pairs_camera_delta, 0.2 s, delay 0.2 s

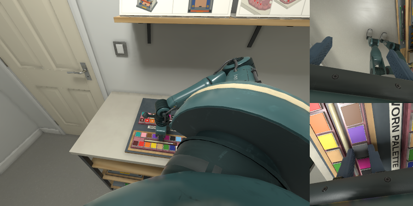R 34 178 632, 1 75 66, 14 -65 74, 27. L -466 282 33, 0 75 66, 62 -52 59, 110. Base. Head -52 41. Camera 590, 0 -75 -66

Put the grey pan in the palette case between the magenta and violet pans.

R: grip=+10 | L: position x=+0 y=+0 z=+0 | base forward=+0 left=+0 turn_left=+0.0
